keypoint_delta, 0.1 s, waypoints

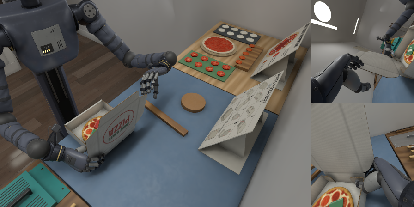R -206 771 453, 58 58 57, 71 -2 -71, 24, tips 21 27 124, 20 66 125, 4 67 125, -13 61 121, -28 63 109. L -5 622 655, -6 55 -84, 63 67 39, 59, tips 15 -10 125, 21 -84 126, 4 -84 125, -12 -85 122, -28 -87 109. Base. Camera 821, 2 72 69, 100 -3 0

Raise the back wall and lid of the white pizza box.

R500504499495499504501500498t494498500i500500500m500500499r500501500l500500500 L495504499533436459495470494t500500500i500500500m500500500r500500500
